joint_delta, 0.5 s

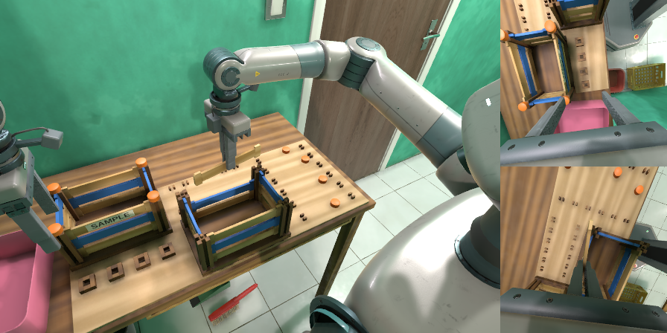R joints 101 11 -86 93 -79 95 -11, 566 42 200, 0 0 -100, -100 -7 0, 6. L joints 112 65 -95 100 102 -103 -59, 553 449 238, 0 0 -100, -100 9 0, 90. Torso joints 627. Camera 61 303 713, 62 -40 -68, -54 -84 1

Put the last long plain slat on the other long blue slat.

R496468488485495486602494
